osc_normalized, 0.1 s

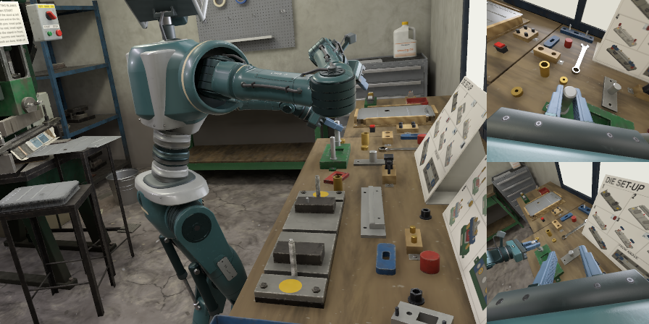R 496 -240 294, 79 24 -56, 27 -96 -3, 44. L 640 0 99, 69 -49 -53, -58 -82 0, 19. Base. Camera -428 -1157 502, 46 83 -31, 85 -52 -12

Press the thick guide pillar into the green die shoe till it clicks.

[0.000, 0.000, 0.000, 0.000, 0.000, 0.000, 0.21, 0.003, -0.002, -0.004, 0.000, 0.000, 0.000, 1.00, 0.000, 0.000, 0.000]
